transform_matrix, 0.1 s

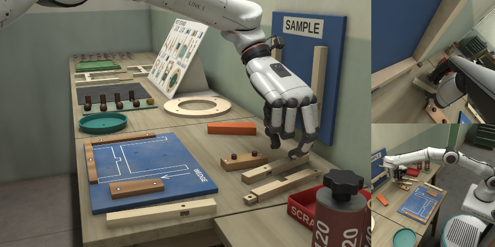R 792 176 46, -1 0 -100, 34 -94 0, 38, tips 21 37 176, 33 96 178, 9 96 177, -14 58 94, -31 56 85. Base. Camera 394 -496 362, 23 91 -33, 97 -26 -2
matrix: 0.941 0.339 -0.007 0.792 0.339 -0.941 -0.004 0.176 -0.008 0.002 -1.000 0.046; gripper: 0.038; thumb: 0.021 0.037 0.176; index: 0.033 0.096 0.178; middle: 0.009 0.096 0.177; ring: -0.014 0.058 0.094; little: -0.031 0.056 0.085
base: 0.000 0.000 0.000

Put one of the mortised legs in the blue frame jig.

matrix: 0.941 0.339 -0.007 0.791 0.339 -0.941 -0.005 0.177 -0.008 0.002 -1.000 0.027; gripper: 0.039; thumb: 0.022 0.036 0.176; index: 0.033 0.097 0.178; middle: 0.009 0.097 0.178; little: -0.030 0.056 0.085
